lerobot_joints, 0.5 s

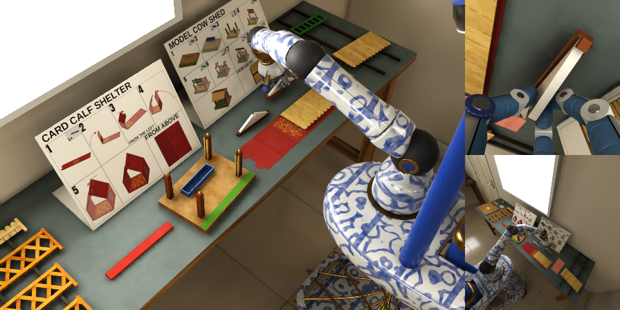R joints -14 60 -41 75 13 51 -14, 609 -195 50, -4 -42 -91, 100 -6 -2, 3, tips 0 -14 146, 5 5 146, -7 5 144. Torso joints 512. Base. Camera -176 916 1207, 44 -49 -75, -74 -67 0
{"j1.pos": -14.1, "j2.pos": 59.8, "j3.pos": -41.2, "j4.pos": 75.4, "j5.pos": 12.9, "j6.pos": 51.4, "j7.pos": -13.8, "grip.pos": 2, "thumb_x.pos": 0.0, "thumb_y.pos": -13.6, "thumb_z.pos": 146.5, "index_x.pos": 5.0, "index_y.pos": 5.3, "index_z.pos": 145.5, "middle_x.pos": -6.6, "middle_y.pos": 5.2, "middle_z.pos": 144.5, "t1.pos": 512.2, "forward.pos": 0.0, "left.pos": 0.0, "turn_left.pos": 0.0}

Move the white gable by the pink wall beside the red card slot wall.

{"j1.pos": -13.4, "j2.pos": 62.2, "j3.pos": -40.7, "j4.pos": 72.7, "j5.pos": 12.9, "j6.pos": 53.5, "j7.pos": -13.0, "grip.pos": 0, "thumb_x.pos": 0.0, "thumb_y.pos": 0.0, "thumb_z.pos": 139.8, "index_x.pos": -7.7, "index_y.pos": -4.7, "index_z.pos": 136.3, "middle_x.pos": 5.3, "middle_y.pos": -3.3, "middle_z.pos": 136.6, "t1.pos": 512.2, "forward.pos": -0.1, "left.pos": 0.0, "turn_left.pos": 0.0}
